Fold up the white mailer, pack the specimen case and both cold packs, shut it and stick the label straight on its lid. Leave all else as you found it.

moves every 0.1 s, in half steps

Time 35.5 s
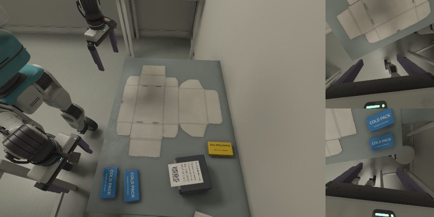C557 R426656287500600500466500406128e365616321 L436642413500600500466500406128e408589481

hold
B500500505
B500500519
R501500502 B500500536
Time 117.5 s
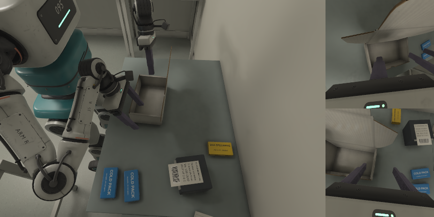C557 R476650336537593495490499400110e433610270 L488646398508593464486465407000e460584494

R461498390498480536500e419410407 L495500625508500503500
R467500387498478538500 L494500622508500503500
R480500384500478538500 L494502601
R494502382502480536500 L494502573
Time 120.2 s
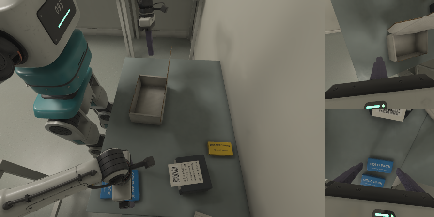C557 R471670278499600500513500401128e405582249 L486646428506595468487469406000e440580512

R500554498500500498479
R500536498
R500518500
hold
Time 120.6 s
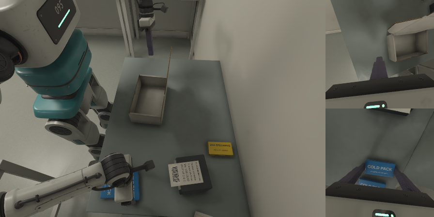C557 R471676277500600500513500401110e406585250 L486646428506595468487469406000e440580512

hold
hold
R500502500500500500497
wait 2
R500472502500500500497
R500440504500500500497
R501406510500502500497
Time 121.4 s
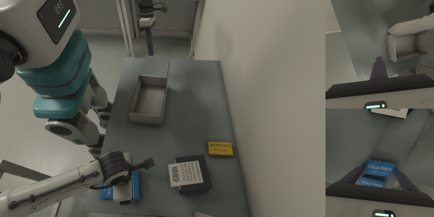C557 R471670278500600500513500401110e405582249 L486646428506595468487469406000e440580512

R503390524500504500497
R507406556500506502497
R512436589500508502497
R515468611500508500500
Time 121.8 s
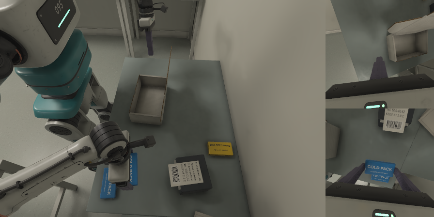C557 R473651290500600500509500400110e409584250 L486646428506595468487469406000e440580512

R516490621500510500500
R516500623500510500500
R518500623500508500500e598554561
R517500625502508502500e600520561
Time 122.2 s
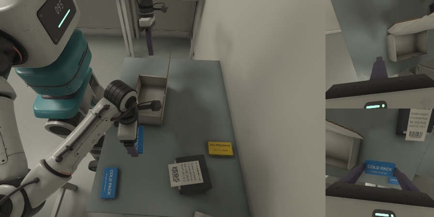C557 R477649316500600499502499400110e429599261 L486646428506595468487469406000e440580512

R517500625502510500500e600492561
R516500623502510500500e596482567
R516500623502508500500e592482578
R516500623502508500500e581492587
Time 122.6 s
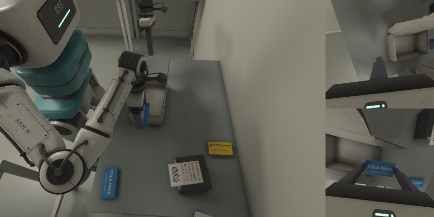C557 R480649340500600499496499400110e451596277 L486646428506595469487470406000e440580512

R516502623502510500500e573488594
R516508621502510500500e564484599
R515522613502508500500e545500595
R509562575
